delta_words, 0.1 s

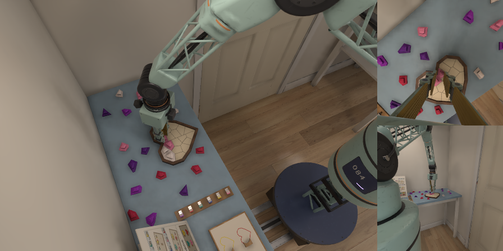R -104 919 486, -1 100 0, 36 0 93, 24. Base. Camera 986, 1 87 50, 100 -1 0

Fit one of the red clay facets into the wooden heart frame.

R left 11 up 8 near 36 ccw 5 tipleft 1 open 11 B500500500
